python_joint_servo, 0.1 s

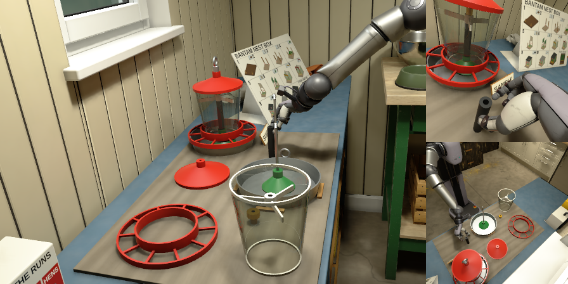R joints 97 37 30 60 59 33 -30, 663 -395 105, 52 12 -84, 23 -97 0, 20, tips 13 16 105, 13 60 105, 5 37 62, -8 34 56. Torso joints 846. Base. Camera 595 783 569, 20 -90 -39, -98 -17 -10
arm.servo_j([1.700, 0.646, 0.531, 1.043, 1.031, 0.580, -0.530])
arm.gripper.move(0.020)
arm.move_thumb(0.013, 0.016, 0.105)
arm.move_index(0.013, 0.060, 0.105)
arm.move_middle(0.005, 0.037, 0.062)
arm.move_ring(-0.008, 0.034, 0.056)
torso.move(0.846)
base.move(0.000, 0.000, 0.000)

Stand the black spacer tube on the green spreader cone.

arm.servo_j([1.640, 0.607, 0.544, 0.957, 1.069, 0.556, -0.554])
arm.gripper.move(0.014)
arm.move_thumb(0.013, 0.020, 0.105)
arm.move_index(0.013, 0.055, 0.105)
arm.move_ring(-0.008, 0.033, 0.055)
